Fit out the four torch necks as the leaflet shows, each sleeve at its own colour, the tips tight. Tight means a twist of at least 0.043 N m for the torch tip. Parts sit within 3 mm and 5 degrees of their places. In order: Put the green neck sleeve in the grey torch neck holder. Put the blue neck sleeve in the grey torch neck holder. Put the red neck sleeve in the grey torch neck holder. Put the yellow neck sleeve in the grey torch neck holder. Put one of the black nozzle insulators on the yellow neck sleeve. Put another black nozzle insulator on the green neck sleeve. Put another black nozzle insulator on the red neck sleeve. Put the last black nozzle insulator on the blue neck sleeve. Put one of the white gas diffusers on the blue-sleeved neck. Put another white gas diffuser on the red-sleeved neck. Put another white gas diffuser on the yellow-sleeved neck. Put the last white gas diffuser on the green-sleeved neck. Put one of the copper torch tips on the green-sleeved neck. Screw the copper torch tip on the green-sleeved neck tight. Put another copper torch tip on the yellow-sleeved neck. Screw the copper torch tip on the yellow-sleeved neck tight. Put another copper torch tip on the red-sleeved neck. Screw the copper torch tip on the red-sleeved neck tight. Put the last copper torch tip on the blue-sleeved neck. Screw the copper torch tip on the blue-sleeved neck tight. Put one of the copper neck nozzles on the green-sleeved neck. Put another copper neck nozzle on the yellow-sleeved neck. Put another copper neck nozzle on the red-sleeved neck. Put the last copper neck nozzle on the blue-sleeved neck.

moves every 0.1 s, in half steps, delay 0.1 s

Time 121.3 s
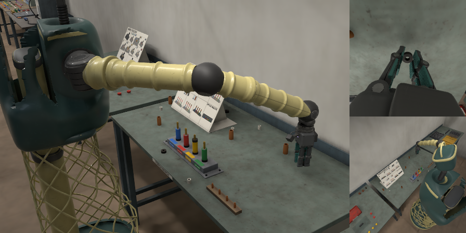C526 R624721590500600500505500400024e522613553

R487414505499492503500
R477420506499492503500
R464430511500490500500
R449438512500492500500
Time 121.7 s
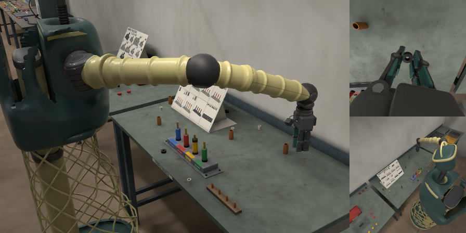C526 R620703591500600500512500401024e518604547

R435454515501492502500
R424470520501492502500
R418486520501492502500
R418494520501492502500
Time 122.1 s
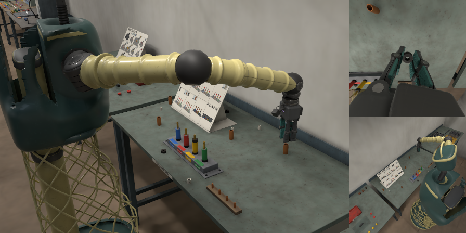C526 R606694594501600500518500402024e510597536

R416498521501492502500
R414500521499492503500
R415500523499490503500
R417498522501490502500
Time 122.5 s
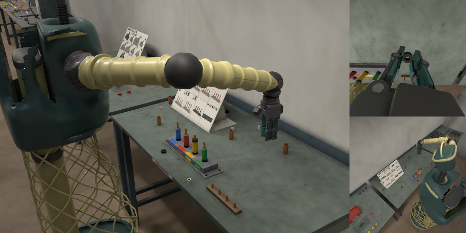C526 R587694598501600499524499403024e502596525

R416498521501492502500
R416502521501492502500
R418502520501492502500
R418500520501492502500
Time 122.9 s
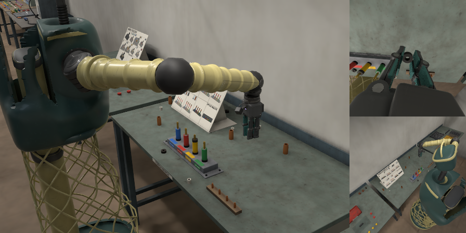C526 R569694603501600500531500405024e495597518

R418500522501492502500
R418500522499492503500
R417500522499492503500
R416502521501494502500
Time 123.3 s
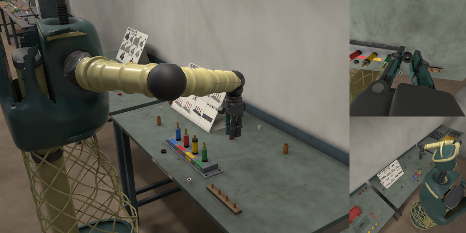C526 R551694607500600500537500407024e490599512

R418500520
R422498518500498500500
R430500518
R440502518
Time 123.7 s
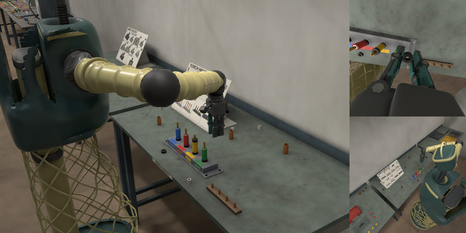C526 R533694611501600500539500408024e485601507

R452506514
R463512509
R477518506
R484522504
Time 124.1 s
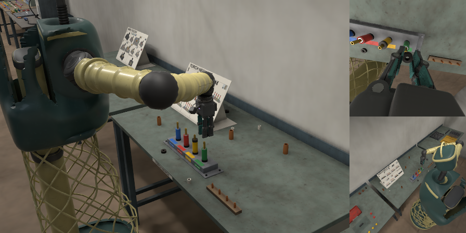C526 R524696613500600500539500408024e484603506

R492520503
R497518503
R499514503
R498510501
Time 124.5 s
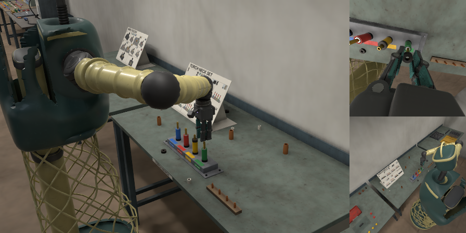C526 R522701614500600500539500408024e485603507

R500506500
R500506500
hold
hold
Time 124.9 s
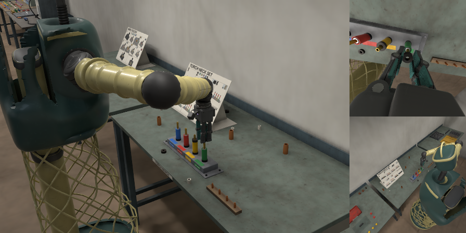C526 R522702614500600500539500408024e485603507

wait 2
R499500503
R499502503
R499502503
hold
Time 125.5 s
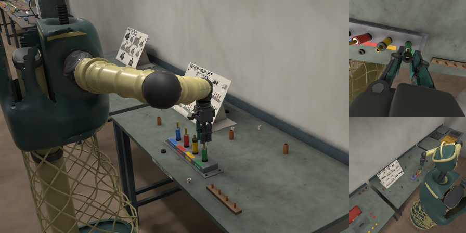C526 R522703614500600500539500408024e486603507

R500502500
R500504500
hold
R498502501
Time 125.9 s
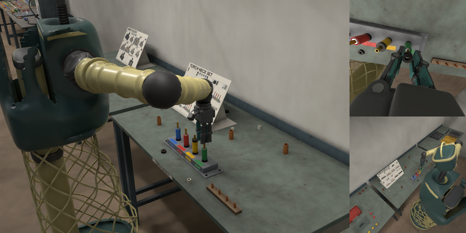C526 R522703614500600500539500408024e486603508

R498504501
R498504501
R501506502
R499510503
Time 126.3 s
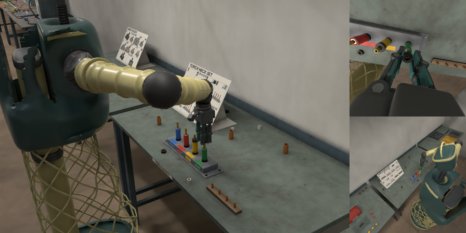C526 R522704614500600500539500408024e486603508

R499510503
R498510501
R498510501
R498510501
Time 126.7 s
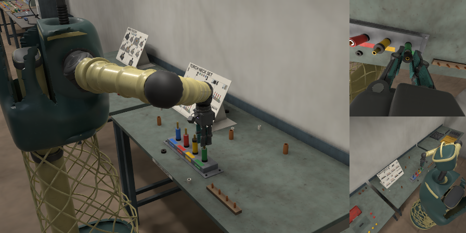C526 R522707614500600500539500408024e487603508

R498510501
R498510501
R499510503
R499510503
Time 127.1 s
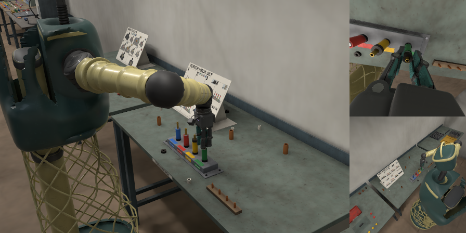C526 R522709614500600500539500408024e488604509

R499510503
R498508501
R498504501
R500502500
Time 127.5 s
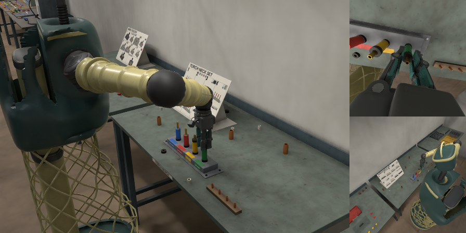C526 R522711614500600500539500408024e489604510

R500502500
R498502501
R499502503
R501502502
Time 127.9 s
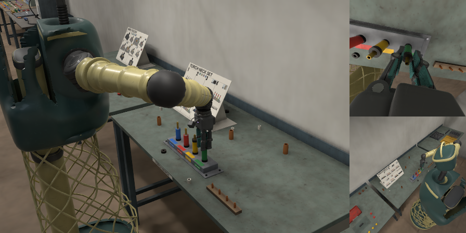C526 R522712614500600500539500408024e489604510

R500502500
R498504501
R498506501
R500500500
hold
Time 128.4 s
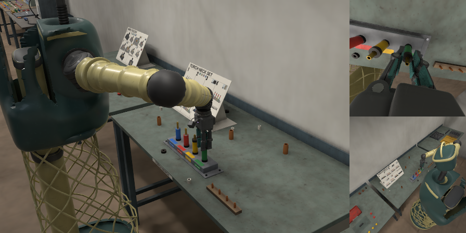C526 R522712614500600500539500408024e489604510

hold
hold
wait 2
R498500501500500500516
hold
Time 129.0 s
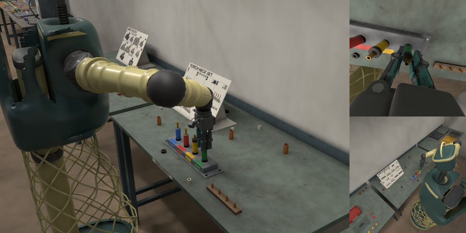C526 R522712614500600500539500408024e489604510

hold
hold
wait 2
R498494501
R498482501e501482502
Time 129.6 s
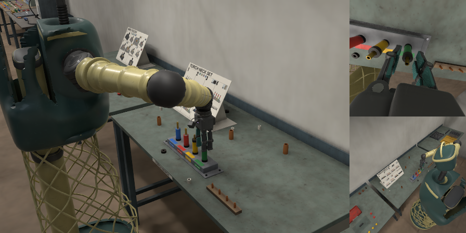C526 R522712614500600500539500408040e489604510

R501466502e503464503
R501456502e503454501
R498456501e501456502
R498462501e501462502
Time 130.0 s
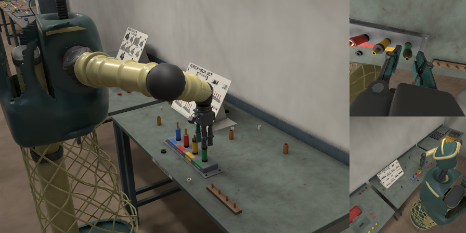C526 R522705614500600500539500408040e489597510

R498476501e500476500
hold
hold
hold
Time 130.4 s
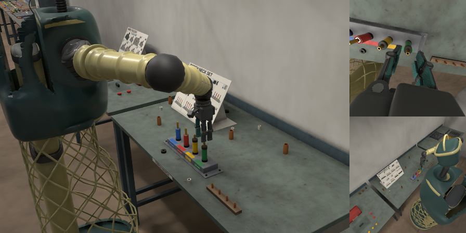C526 R522700614500600500539500408040e489592510

hold
R493498509
R487498516500502500504
R479498523
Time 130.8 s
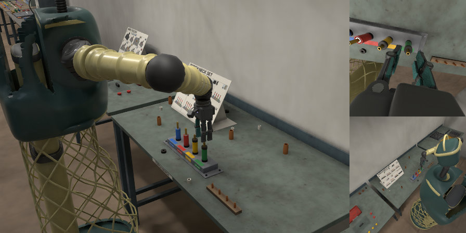C526 R522700614500600500539500408040e489591510

R471498530500500500496
R461496538
R453496545
R449496551
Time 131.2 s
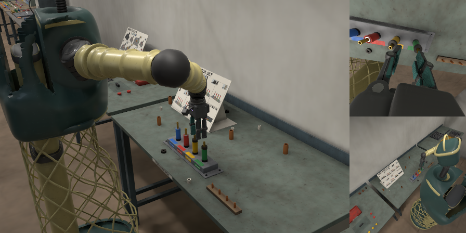C526 R515700621500600500538500408041e494589515

R444498555500500500503e544486550
R442502556
R439506555501500502500
R438514553
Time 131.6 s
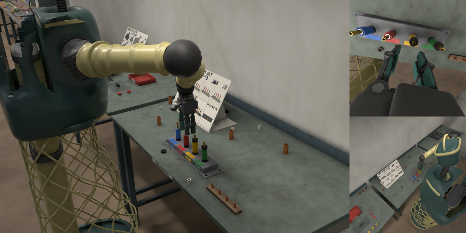C526 R503700632501600499538499408044e504585527

R439524548e548510567
R441532543
R444538538502500499503
R447546535
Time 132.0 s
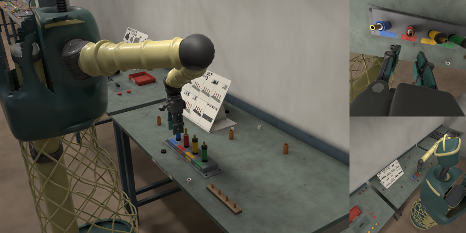C526 R490705643500600499538499408044e515586543

R450548531e538544563
R454544526501500502500
R464540518
R475538513
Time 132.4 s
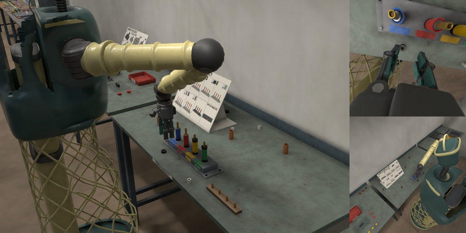C526 R478715650500600499538499408047e524595558

R484536508
R491532505e506530511
R495526504500500500504
R496520501
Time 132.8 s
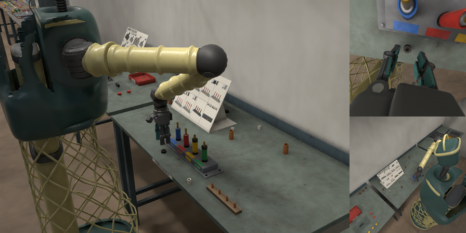C526 R474723652500600500538500408047e527602564

R498516501
R500514500502500499497
R500510500
R500508500500500500500
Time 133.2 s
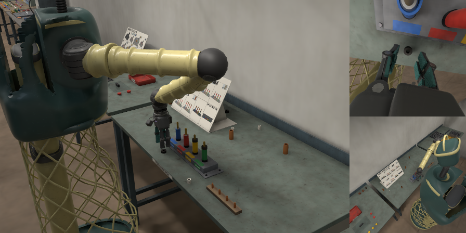C526 R474727652500600500538500408049e527605565

hold
R499502503
hold
hold
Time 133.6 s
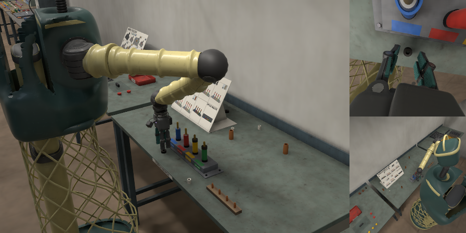C526 R474728652500600500538500408048e527606566

hold
R500506500
R500516500500500500496
R500524500e500522500
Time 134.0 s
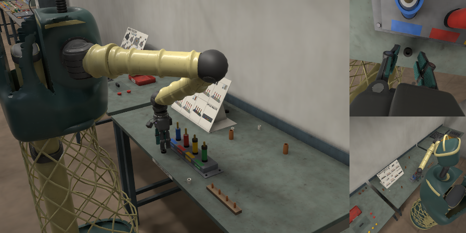C526 R474730652500600500538500408048e527606566

R500526500500500500491
R499524498
R500520500
R498516501
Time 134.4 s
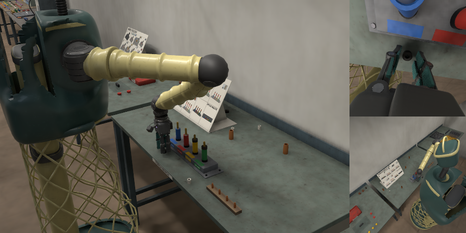C526 R474735651500600500538500408039e528610567

R498510501
R500506500
R500502500500500500503
R500500500500500500503
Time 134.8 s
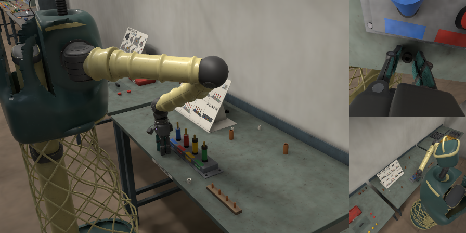C526 R474737651500600500538500408039e528612568

R498498501500500500497
hold
hold
hold
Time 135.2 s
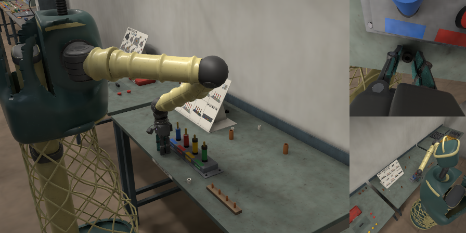C526 R474737651500600500538500408037e528612568

R501500502500500500478
hold
hold
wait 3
R500492500
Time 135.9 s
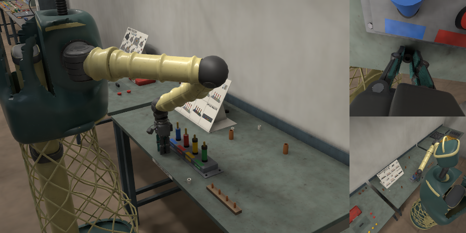C526 R474737652500600500538500408024e528612568

R500482500
R500472500
R500464500
R502452499e494466485
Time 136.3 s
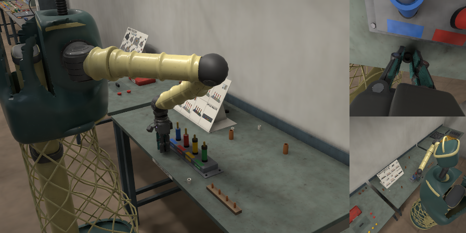C526 R474734652500600500538500408024e528609567

R504442500
R511436500e488450479
R515432501
R523430500
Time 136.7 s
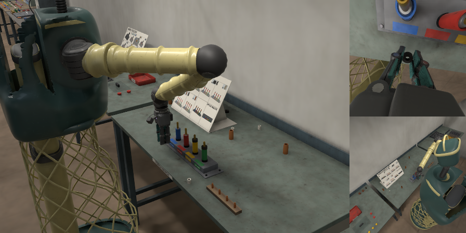C526 R476721651500600500538500408024e526600563

R532430501e479444467
R537436501
R542440497
R549450495
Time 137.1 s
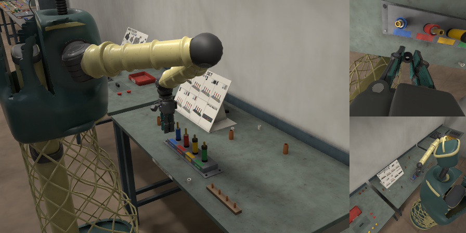C526 R482706651500600500538500408024e521588555

R555460492e473474463
R553472493
R549484495
R544496497
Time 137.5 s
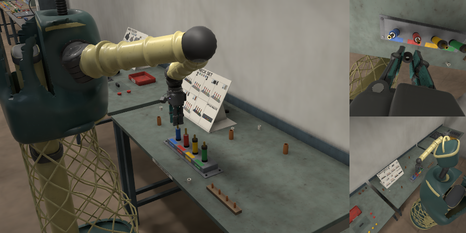C526 R494697650499600500538500408024e515581547

R535506496
R525512497
R514516497
R508516499
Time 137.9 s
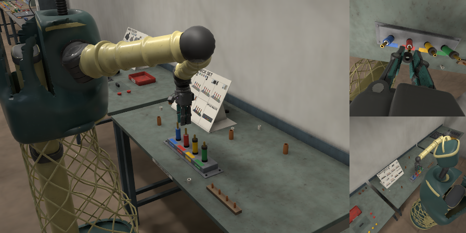C526 R502698649499600500538500408024e514581545

R503514501
R501512502e504512500
R498510501
R498508501
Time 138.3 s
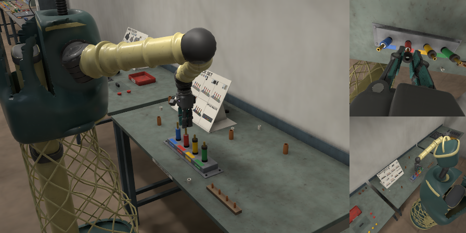C526 R503701649500600500538500408024e515583546

R500506500
hold
hold
hold
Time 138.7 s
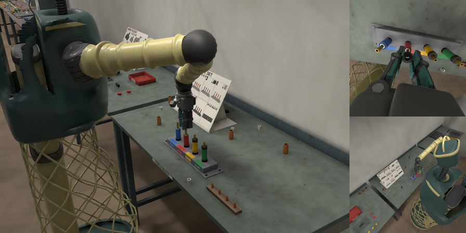C526 R503703649500600500538500408024e516584546

hold
R496500501
R496502501
hold
R501502502
R501502502
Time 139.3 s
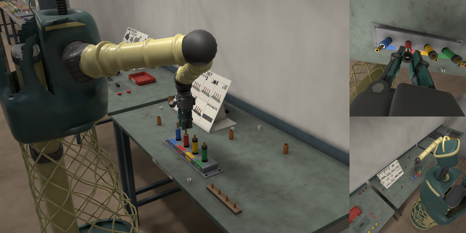C526 R502703649500600500538500408024e516584546

R498502501
R498504501
hold
R500504500
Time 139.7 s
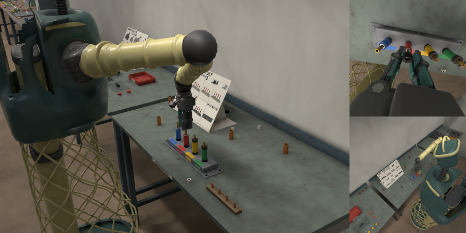C526 R502704649500600500538500408024e516584547

R500506500
R501508502
R501510502
R498510501
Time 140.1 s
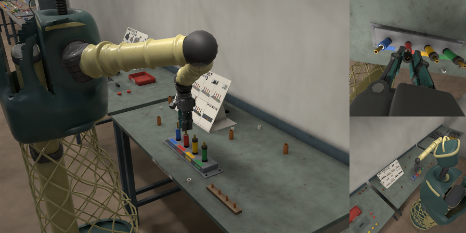C526 R503705649500600500538500408024e517585547

R498510501
R500510500
R500510500
R500510500
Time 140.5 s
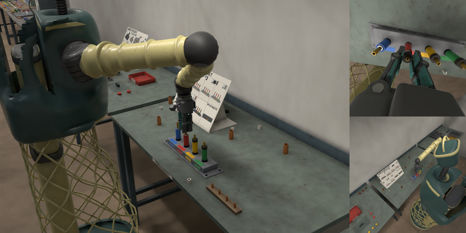C526 R503707649500600500538500408024e517586548

R499510503
R499512503
R498512501
R498510501
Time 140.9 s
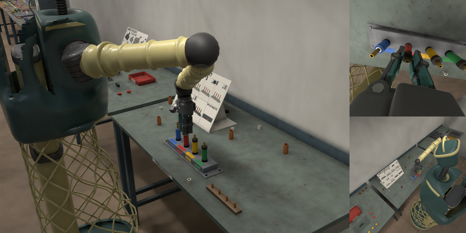C526 R503710649500600500538500408024e518587549

hold
R500502500
R500502500
R500502500
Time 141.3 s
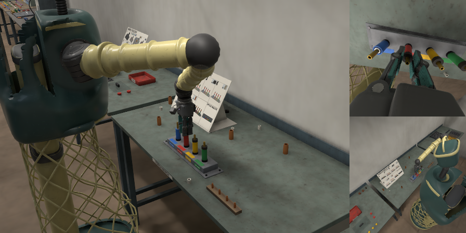C526 R503712649500600500538500408024e519588550

R500502500
R500504500
hold
R499504503
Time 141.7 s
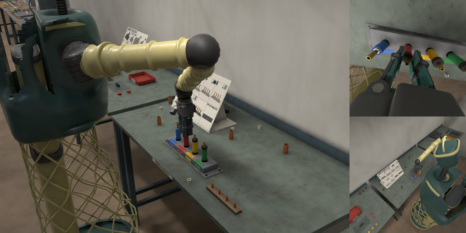C526 R503712649500600500538500408024e519588550

hold
R500500500
hold
hold
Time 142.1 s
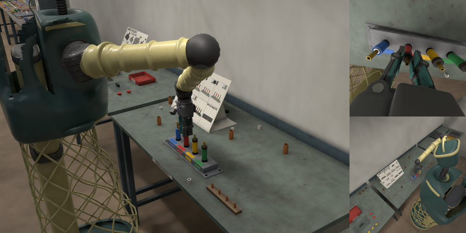C526 R503712649500600500538500408024e519588550

hold
hold
hold
R498500501500500500516
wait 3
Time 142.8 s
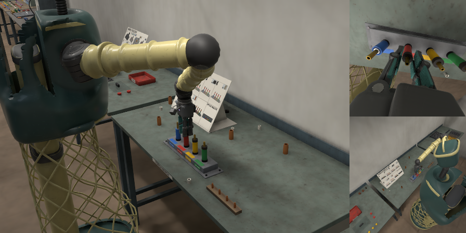C526 R503712649500600500538500408040e519588550

hold
hold
R501492502
R501484502
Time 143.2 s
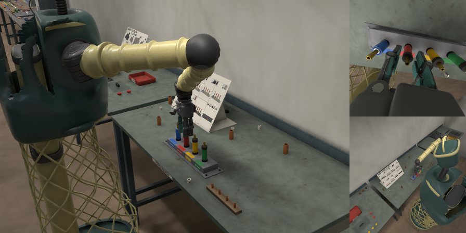C526 R503712649500600500538500408040e519588550

R498474501
R496464501
R498456501
R501452502
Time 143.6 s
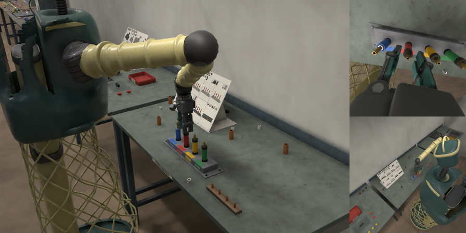C526 R502705649500600500538500408040e517585548

R501456502
R498462501
R500470500e491492488
R500480500
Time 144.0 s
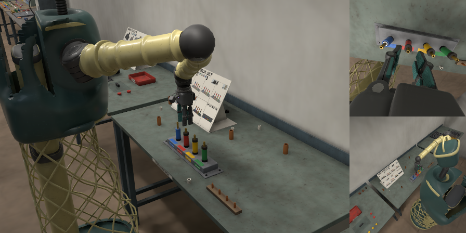C526 R502696649500600500538500408040e514579545

R500492500
hold
hold
B500500503
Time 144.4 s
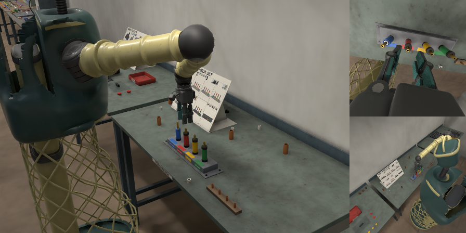C526 R503695649500600500538500408040e513579544

B500500512
B500500526
R500498504500498500500 B500500539
R500498506 B500500550
